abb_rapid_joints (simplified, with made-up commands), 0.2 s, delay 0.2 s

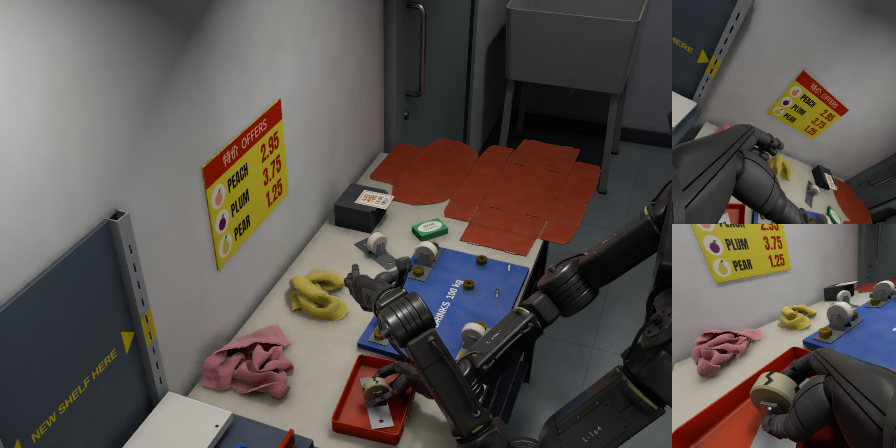R joints 42 -8 -79 52 -24 -67 162, 599 94 32, 67 44 -60, 55 -84 0, 29, tips 13 17 105, 20 58 106, 6 58 105, -9 35 47, -18 35 43. L joints 36 29 -9 107 69 -66 73, 576 126 383, 6 -97 -22, -97 -11 22, 81, tips 13 10 103, 18 -89 104, 3 -89 105, -11 -90 102, -24 -88 86. Torso joints 791. Base. Camera 162 1170 1249, 36 -75 -56, -91 -41 -4
T_ROB_R: MoveAbsJ [41.7,-7.8,-78.7,51.8,-24.3,-66.6,162.4], v10, fine, tool0;
T_ROB_R: g_MoveTo 28.7;
T_ROB_R: Set_thumb [13.3,16.8,104.9];
T_ROB_R: Set_index [20.1,58.1,105.7];
T_ROB_R: Set_middle [5.5,58.2,105.3];
T_ROB_R: Set_ring [-8.8,35.5,46.9];
T_ROB_R: Set_little [-18.4,35.3,42.6];
T_ROB_L: MoveAbsJ [35.5,29.4,-9.5,107.0,69.2,-66.1,72.7], v10, fine, tool0;
T_ROB_L: g_MoveTo 80.6;
T_ROB_L: Set_thumb [12.6,10.3,103.3];
T_ROB_L: Set_index [17.8,-89.0,104.3];
T_ROB_L: Set_middle [3.3,-89.5,105.3];
T_ROB_L: Set_ring [-10.6,-90.1,102.1];
T_ROB_L: Set_little [-23.7,-87.9,85.8];
Set_torso [790.8];
Set_base [0.0,0.0,0.0];

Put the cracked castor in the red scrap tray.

T_ROB_R: MoveAbsJ [41.5,-4.6,-78.0,59.9,-23.8,-70.6,159.6], v200, fine, tool0;
T_ROB_R: g_MoveTo 42.6;
T_ROB_R: Set_thumb [13.2,9.0,104.9];
T_ROB_R: Set_index [20.1,67.2,105.7];
T_ROB_R: Set_middle [5.5,66.7,105.3];
T_ROB_R: Set_ring [-8.8,34.5,48.9];
T_ROB_R: Set_little [-18.4,34.3,43.6];
T_ROB_L: MoveAbsJ [35.5,29.4,-9.5,107.1,69.1,-66.1,72.8], v10, fine, tool0;
Set_base [0.0,0.2,0.0];
